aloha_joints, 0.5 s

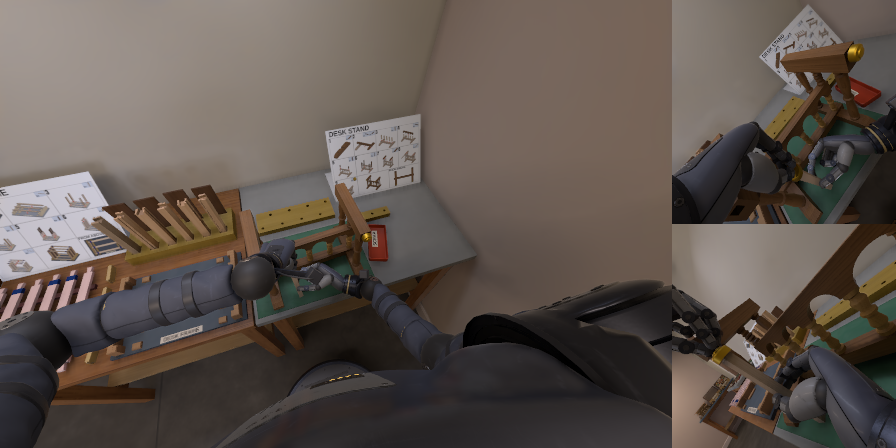R joints 3 3 -11 51 118 -61 -43, 414 -1 96, -14 99 0, 99 14 1, 9, tips 15 35 124, 24 59 125, 6 60 125, -10 43 56, -22 42 51. L joints 52 30 -91 120 15 -76 74, 414 7 223, 3 -2 -100, -93 35 -4, 0, tips 15 -39 125, 23 -48 125, 7 -49 125, -10 -41 61, -22 -40 55. Torso joints 912. Base. Head -18 55. Camera 113 -22 810, 55 -17 -82, -30 -95 0
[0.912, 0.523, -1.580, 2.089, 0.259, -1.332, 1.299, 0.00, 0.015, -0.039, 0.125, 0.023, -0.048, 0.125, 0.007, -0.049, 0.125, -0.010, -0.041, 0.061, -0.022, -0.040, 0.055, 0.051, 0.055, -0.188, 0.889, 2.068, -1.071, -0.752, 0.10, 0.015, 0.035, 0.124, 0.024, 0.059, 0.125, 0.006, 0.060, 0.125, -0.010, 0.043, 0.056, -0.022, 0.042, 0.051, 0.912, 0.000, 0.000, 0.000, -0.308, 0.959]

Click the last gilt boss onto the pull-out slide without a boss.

[0.912, 0.522, -1.576, 2.088, 0.277, -1.346, 1.290, 0.00, 0.016, -0.047, 0.122, 0.023, -0.047, 0.124, 0.006, -0.046, 0.123, -0.010, -0.041, 0.061, -0.021, -0.040, 0.055, 0.048, 0.058, -0.192, 0.896, 2.062, -1.065, -0.743, 0.00, 0.013, 0.043, 0.122, 0.023, 0.055, 0.124, 0.006, 0.055, 0.123, -0.011, 0.043, 0.056, -0.022, 0.042, 0.051, 0.910, 0.000, 0.000, 0.000, -0.306, 0.960]
